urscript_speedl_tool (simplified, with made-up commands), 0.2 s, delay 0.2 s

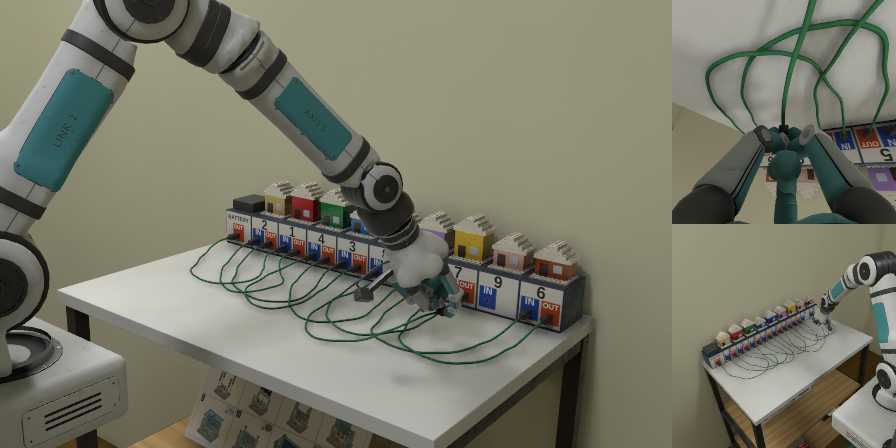R 176 452 1154, 48 84 26, 32 -44 84, 17, tips 0 14 126, -15 7 106, 9 7 143, 16 -19 80, -9 -6 144. Base. Camera 504, 0 27 96, 100 -2 0

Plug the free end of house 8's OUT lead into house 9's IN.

speedl(in_tool([-0.036, 0.114, 0.112, -0.19, 0.33, -0.58]), a=5)
rq_move(217)
set_thumb([0.000, 0.000, 0.000])
set_index([0.000, 0.000, 0.000])
set_middle([0.000, 0.000, 0.000])
set_ring([0.000, 0.000, 0.000])
set_little([0.000, 0.000, 0.000])
set_base([0.000, 0.000, 0.00])
